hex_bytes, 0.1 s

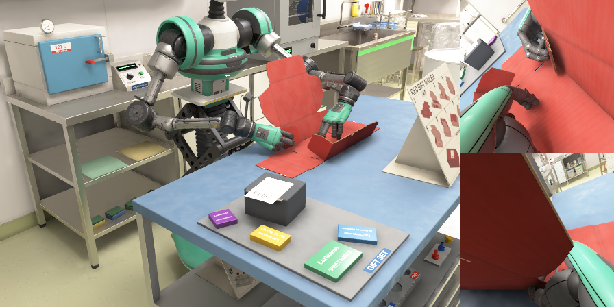R 184 539 1380, 67 47 58, 65 0 -76, 9, tips 12 35 123, 22 57 123, 5 61 124, -10 43 56, -22 42 51. L 337 558 1395, 0 100 -1, 75 1 67, 88, tips 14 3 125, 23 -99 125, 4 -101 125, -10 -40 65, -21 -40 59. Base. Camera 1424, -1 39 92, 100 3 0

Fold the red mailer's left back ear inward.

7F280E7F7766809846CF180B79B80F80085280E80083780D8037E281D7FB7F48198008008008008008000FA800800800800800800800800800800800800800800800800800800
